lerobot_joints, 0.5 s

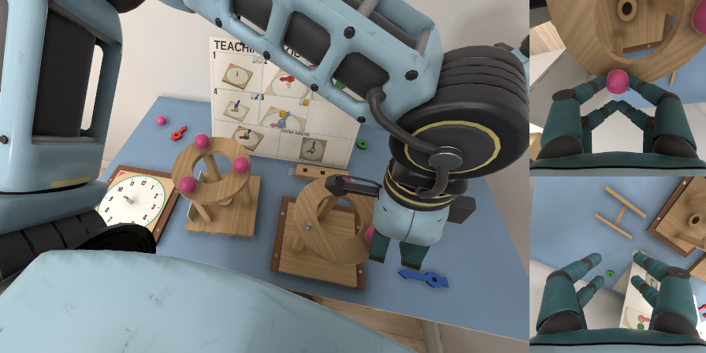R joints 129 42 -115 94 -62 91 94, 483 -202 250, 0 0 -100, -66 75 0, 40, tips 18 -29 131, 19 28 131, -19 27 130, -19 -28 131. L joints 131 6 -99 114 -55 55 96, 264 -122 208, -2 -30 -96, 100 -4 -1, 23, tips 19 19 131, 19 -20 131, -19 -6 127, -19 6 127. Torso joints 542. Head 21 58. Camera 117 24 517, 49 19 -85, 36 -93 0
{"right_j1.pos": 129.2, "right_j2.pos": 42.0, "right_j3.pos": -114.9, "right_j4.pos": 93.6, "right_j5.pos": -62.2, "right_j6.pos": 91.3, "right_j7.pos": 94.3, "right_grip.pos": 36, "right_thumb_x.pos": 18.5, "right_thumb_y.pos": -28.6, "right_thumb_z.pos": 130.6, "right_index_x.pos": 18.6, "right_index_y.pos": 28.1, "right_index_z.pos": 130.9, "right_middle_x.pos": -18.6, "right_middle_y.pos": 27.1, "right_middle_z.pos": 130.3, "right_ring_x.pos": -18.6, "right_ring_y.pos": -27.7, "right_ring_z.pos": 130.7, "left_j1.pos": 130.7, "left_j2.pos": 6.4, "left_j3.pos": -99.4, "left_j4.pos": 113.7, "left_j5.pos": -54.7, "left_j6.pos": 54.9, "left_j7.pos": 96.3, "left_grip.pos": 20, "left_thumb_x.pos": 18.9, "left_thumb_y.pos": 19.0, "left_thumb_z.pos": 130.8, "left_index_x.pos": 18.6, "left_index_y.pos": -19.9, "left_index_z.pos": 130.9, "left_middle_x.pos": -18.6, "left_middle_y.pos": -5.7, "left_middle_z.pos": 126.7, "left_ring_x.pos": -18.6, "left_ring_y.pos": 5.7, "left_ring_z.pos": 126.9, "t1.pos": 542.0, "pan.pos": 21.3, "tilt.pos": 58.1}

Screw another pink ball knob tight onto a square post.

{"right_j1.pos": 129.2, "right_j2.pos": 42.0, "right_j3.pos": -114.9, "right_j4.pos": 93.6, "right_j5.pos": -62.1, "right_j6.pos": 91.3, "right_j7.pos": 94.3, "right_grip.pos": 36, "right_thumb_x.pos": 18.5, "right_thumb_y.pos": -28.4, "right_thumb_z.pos": 130.6, "right_index_x.pos": 18.6, "right_index_y.pos": 27.8, "right_index_z.pos": 130.9, "right_middle_x.pos": -18.6, "right_middle_y.pos": 27.4, "right_middle_z.pos": 130.4, "right_ring_x.pos": -18.6, "right_ring_y.pos": -28.0, "right_ring_z.pos": 130.8, "left_j1.pos": 131.2, "left_j2.pos": 5.8, "left_j3.pos": -99.2, "left_j4.pos": 112.9, "left_j5.pos": -54.4, "left_j6.pos": 55.9, "left_j7.pos": 96.3, "left_grip.pos": 37, "left_thumb_x.pos": 18.9, "left_thumb_y.pos": 28.0, "left_thumb_z.pos": 130.8, "left_index_x.pos": 18.6, "left_index_y.pos": -28.7, "left_index_z.pos": 131.1, "left_middle_x.pos": -18.6, "left_middle_y.pos": -24.6, "left_middle_z.pos": 130.0, "left_ring_x.pos": -18.6, "left_ring_y.pos": 24.7, "left_ring_z.pos": 130.2, "t1.pos": 541.9, "pan.pos": 21.3, "tilt.pos": 58.1}
